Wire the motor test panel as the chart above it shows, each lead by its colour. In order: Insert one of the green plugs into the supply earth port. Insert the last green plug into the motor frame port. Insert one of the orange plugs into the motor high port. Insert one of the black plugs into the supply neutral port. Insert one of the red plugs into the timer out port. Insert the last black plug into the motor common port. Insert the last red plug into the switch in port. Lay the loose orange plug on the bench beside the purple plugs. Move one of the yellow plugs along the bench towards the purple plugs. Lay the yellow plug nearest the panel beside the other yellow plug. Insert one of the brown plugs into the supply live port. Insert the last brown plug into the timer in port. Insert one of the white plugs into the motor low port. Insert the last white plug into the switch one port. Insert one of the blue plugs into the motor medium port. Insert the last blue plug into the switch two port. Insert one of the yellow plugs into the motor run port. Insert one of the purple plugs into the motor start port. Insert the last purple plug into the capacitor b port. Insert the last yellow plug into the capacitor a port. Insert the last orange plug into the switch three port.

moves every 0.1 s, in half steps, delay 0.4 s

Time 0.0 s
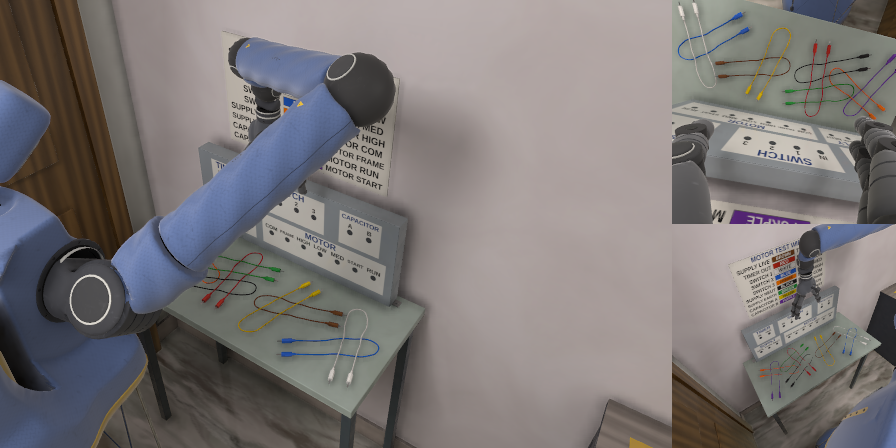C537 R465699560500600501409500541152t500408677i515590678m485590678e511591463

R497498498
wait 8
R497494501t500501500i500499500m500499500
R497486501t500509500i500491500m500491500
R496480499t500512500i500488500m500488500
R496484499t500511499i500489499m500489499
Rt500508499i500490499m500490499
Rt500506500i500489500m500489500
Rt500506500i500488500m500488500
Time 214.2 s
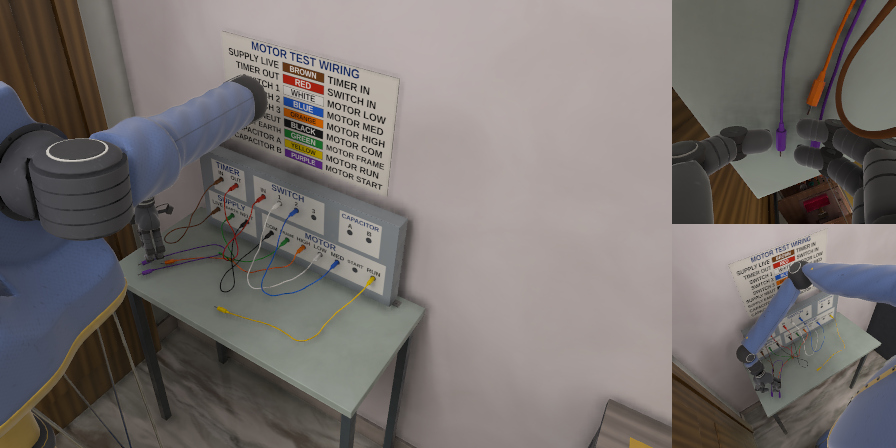C537 R364787581499599484553487416022t500477659i515521660m485522660e448642557

R497512498505504503500
R495526497509508504500
R496528495
R497522498
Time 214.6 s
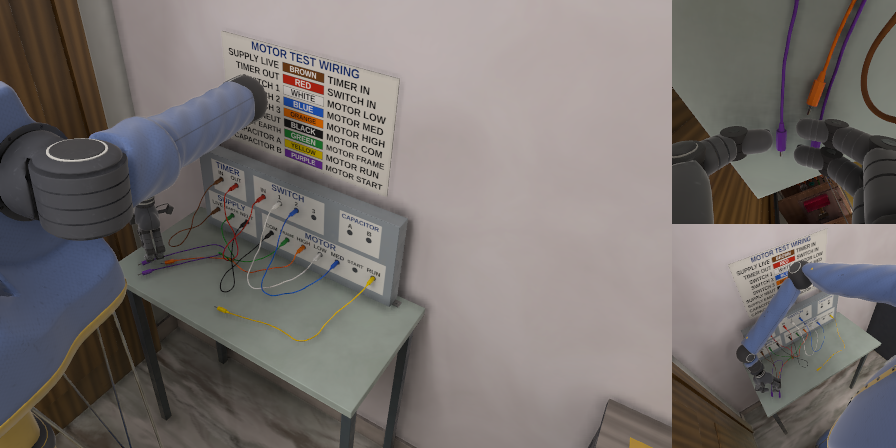C537 R365787581499599484553487416022t500477659i515521660m485522660e448642557

R497512498
hold
hold
R498500499t500504501i500496500m500496500
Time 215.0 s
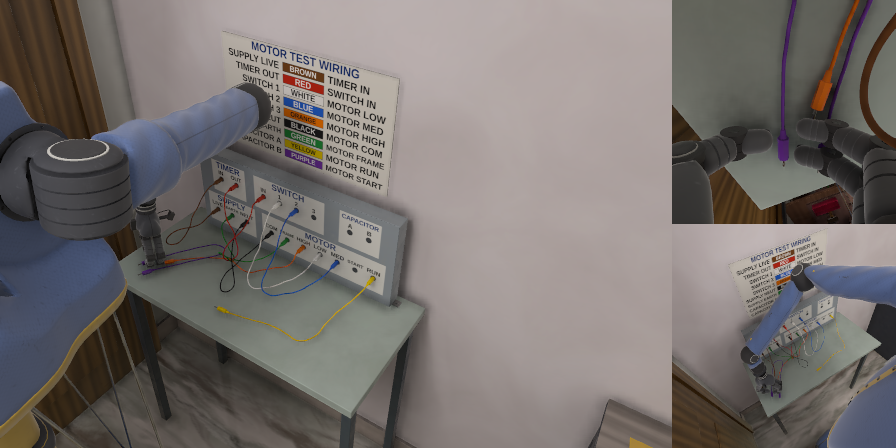C537 R364793580496599488551491414022t500477659i515521660m485522660e450647556

Rt500505501i500495500m500495500
Ri500495500m500495500
Rt500503500i500495500m500495500
Rt500503500i500495500m500495500
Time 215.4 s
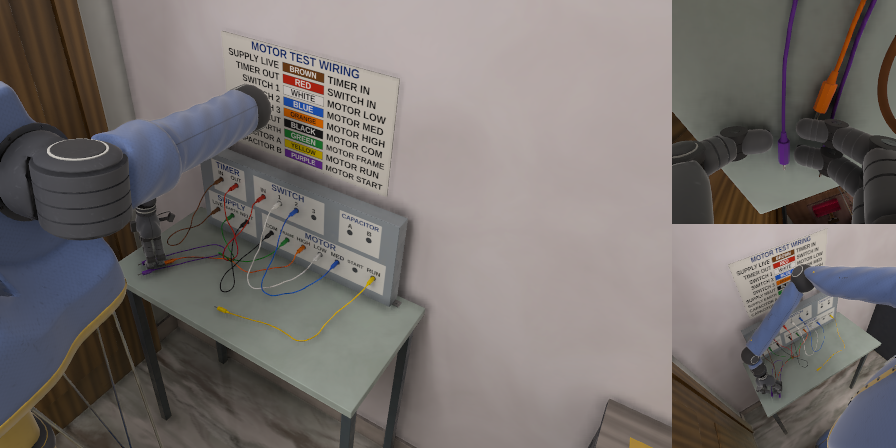C537 R364793580496599488550492414020t500478658i515521660m485521660e450647556

Rt500503500i500495500m500495500
Rt500503500i500495500m500499500
Rt500498500i500495500
Rt500499500i500499500m500499499
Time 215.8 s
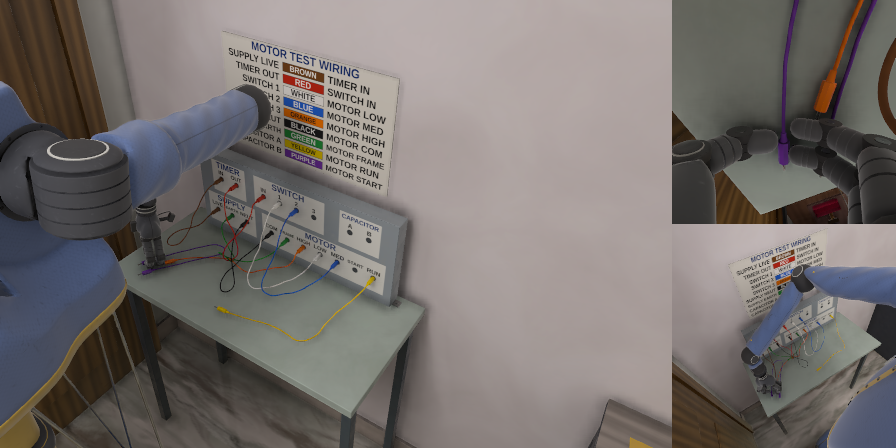C537 R364793580496599488551492414009t500483658i515514660m485515660e450647556

Rt500503499i500499499m500496498
hold
R496490499
R497480498
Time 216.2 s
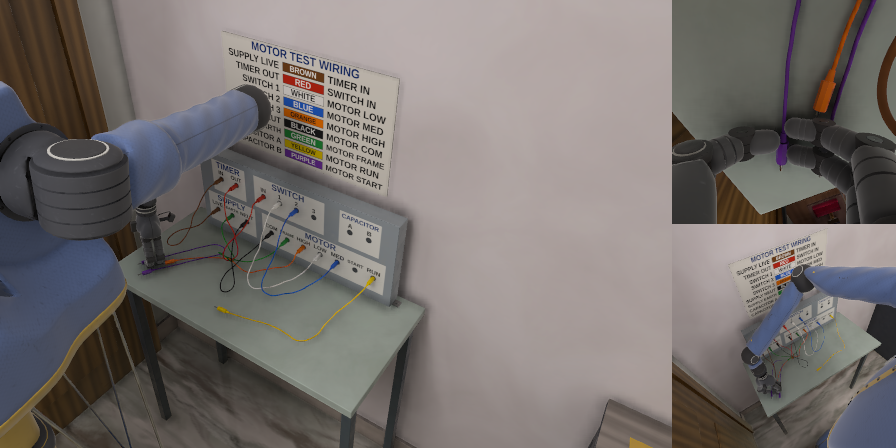C537 R364793580496599488551492414006t500483658i515509660m485514660e450647556

R498470499i500498499m500496499
R498462499
R498462499t500503498
R498470499t500504498i500497499m500495498
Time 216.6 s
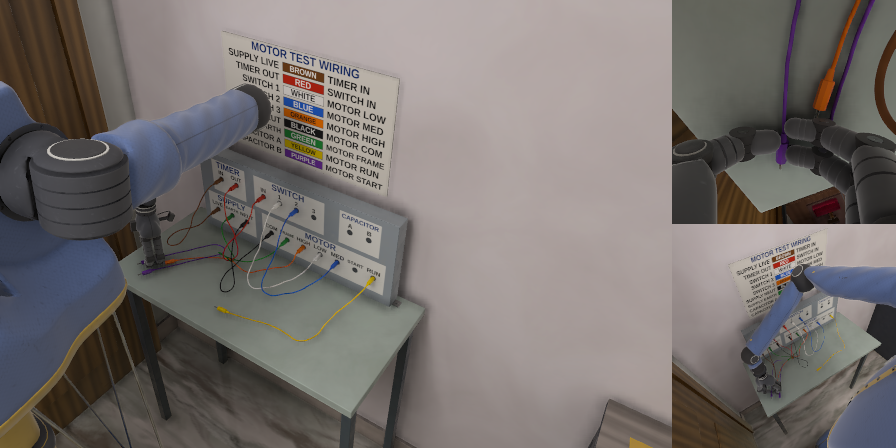C537 R364791580496599488550492414004t500485658i515510659m485513660e450646556

R498482499t500505498
Ri500497499
Rt500506497i500496498m500494497
Rm500493497
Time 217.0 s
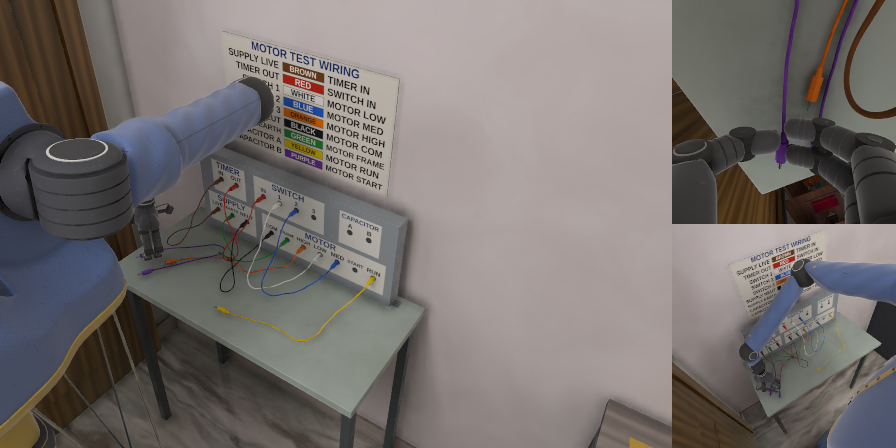C537 R364785580496599488551492414003t500485658i515509659m485512660e452642556

R499496497t500507496i500496498
R507486490500506500500i500495498
R520474482500514500500t500508496m500492496
R536456472500524500500t500508495i500495497m500491496e565474476
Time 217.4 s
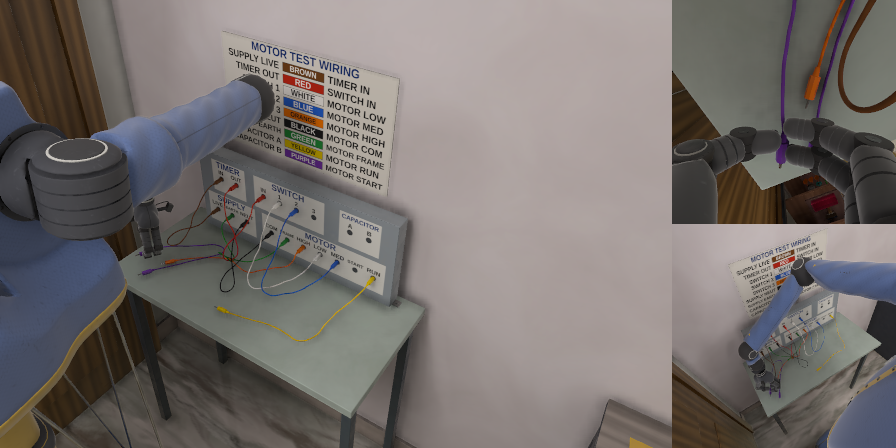C537 R364783580496599488550492414002t500485659i515508659m485512661e452641556

R551442460502534501500t500509495i500495497
R568434450502542501500
R581438442499548502500t500510494i500494496m500490495
R591452438499550502500e621482423
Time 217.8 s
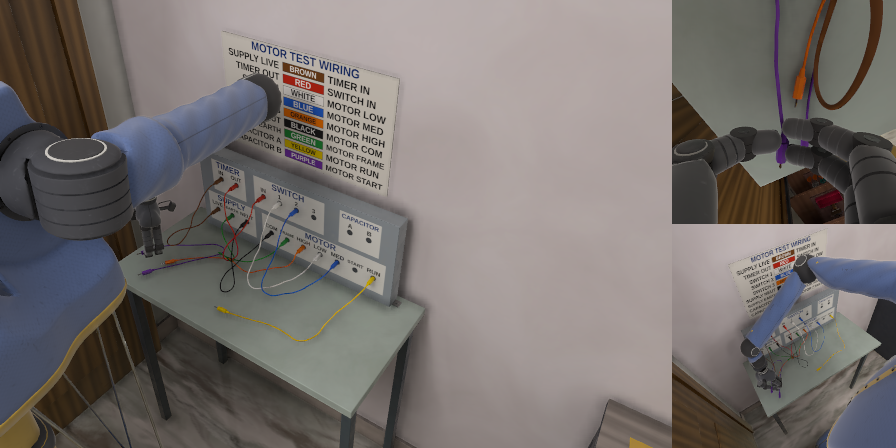C537 R369778577495599489541492409002t500486659i515507660m485512661e461638553

R596470437500552500500t500511493i500493496m500489494e620488413
R597486436500554500500e617498403
R599494437500554500500e610506396
R602498436500552500500t500512493i500492496m500488494e607506386
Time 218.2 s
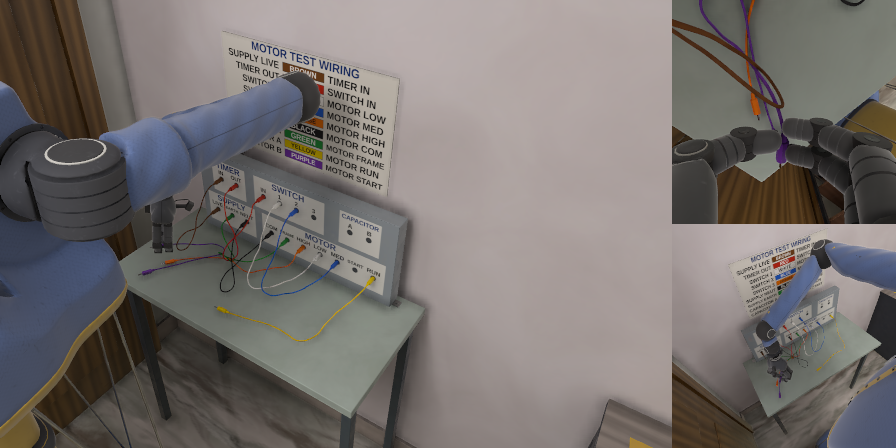C537 R387765565490599493507494400002t500486659i515507659m485512661e487632539

R601500438502552501500e601506377
R601500438502552501500t500514492i500492495m500487493e589504374
R601500438501552498500e584502371
R599500440501552498500t500515491i500491494m500486492e574502367
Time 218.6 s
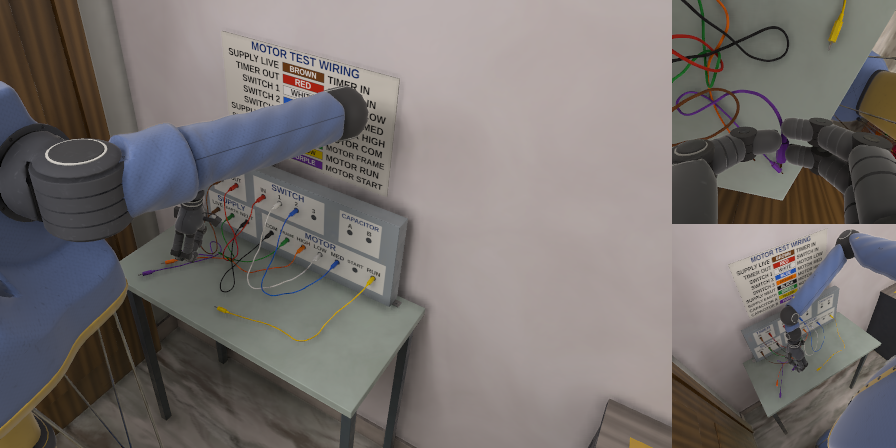C537 R410763551487599499466495406001t500486659i515507659m485512661e512632517

R601500438501552498500e566500361
R601498438501554498500t500515490i500490494m500484492e557494360
R599500437501554498500e548494359
R599500440502552497500t500516489i500489493m500484491e541492358
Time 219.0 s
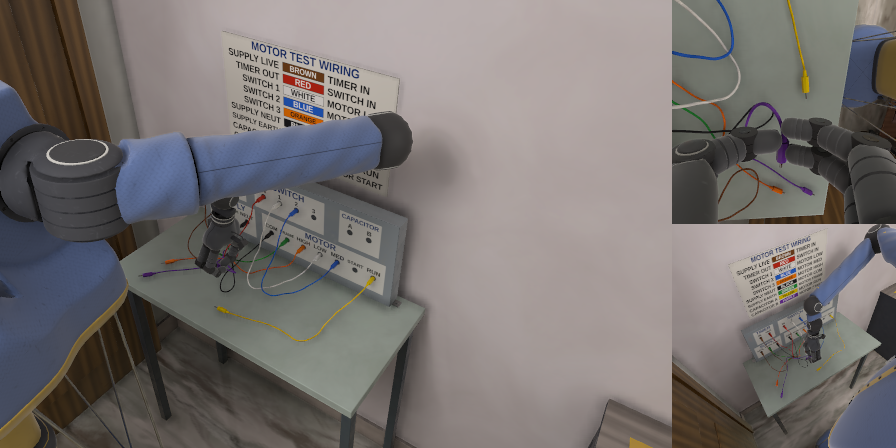C537 R434764538488599506431496428001t500486659i515506659m485513661e531633489

R601498438502552497500e533488356
R601498441501552498500t500517488i500489493m500483490
R602500446501554498500
R607502467501556496500t500518488i500488493m500482490
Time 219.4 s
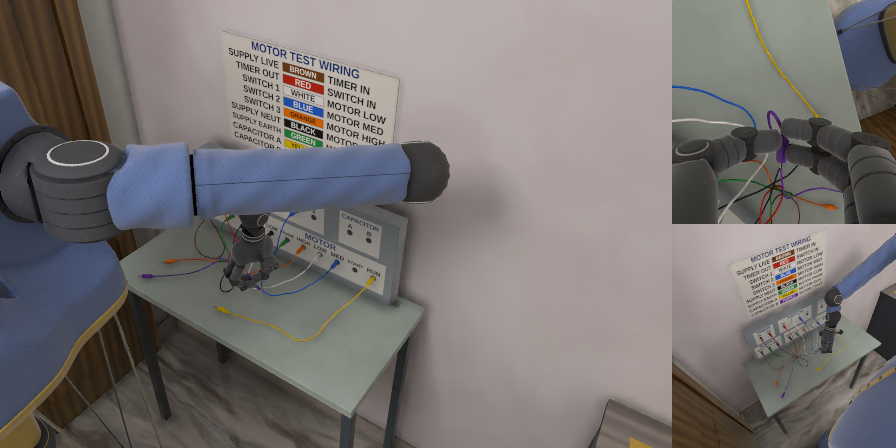C537 R457764524493599512408498462000t500486659i515506659m485512661e542631458

R611502493501558496500e502492429
R603504529499554497500t500519487i500487492m500481489e502488479
R596504558498548499500e500494517
R587504574498542499500t500520486i500487491m500480489e500498539
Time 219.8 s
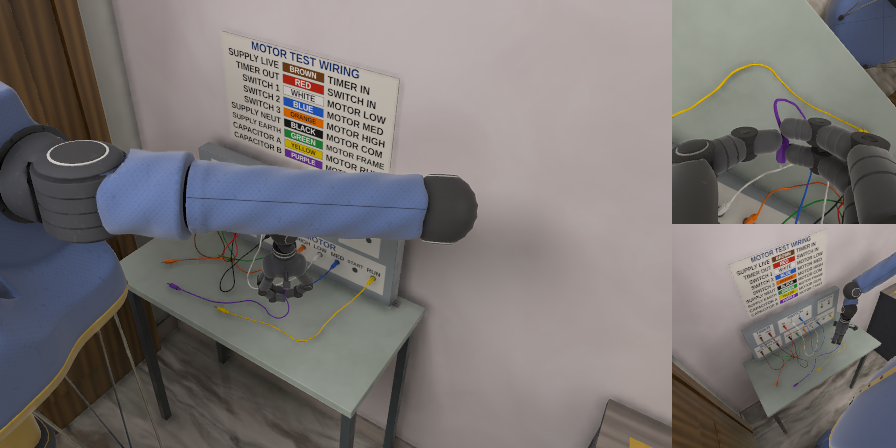C537 R482765514500599515400499503000t500486659i515505659m485512661e546629430

R576508576499536497500e500504546
R560512565501526498500t500521485i500486491m500480488e497504547
R541518550501514498500
R527518538501506498500
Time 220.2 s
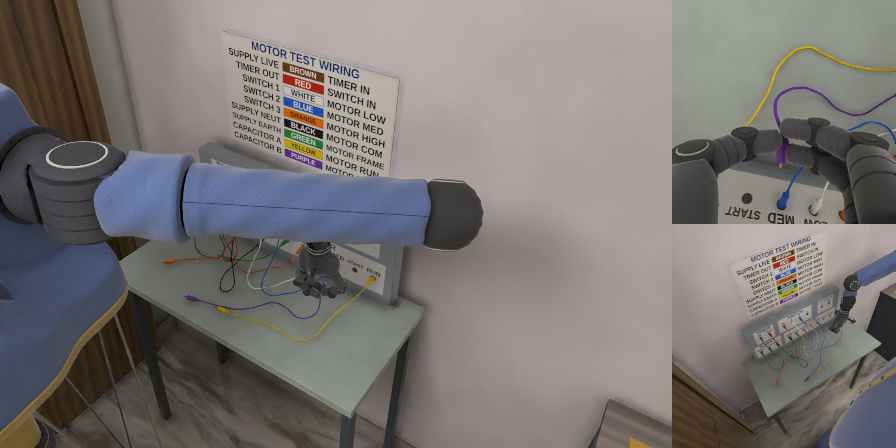C537 R504766525505599514408499540000t500486660i515505659m485512662e546628431

R517516528
R506508516
R499500504
hold
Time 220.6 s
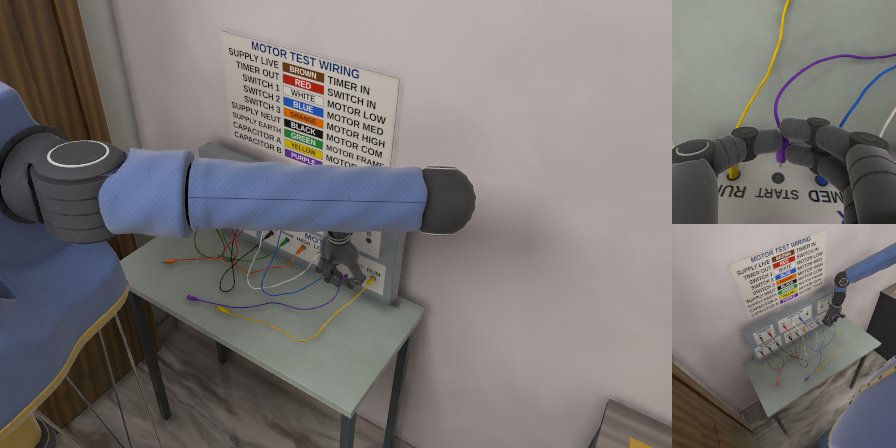C537 R515771537507599512415499552000t500487660i515505659m485512662e546629441

hold
R501494503502500497500
R504494508503502495500
R506496509
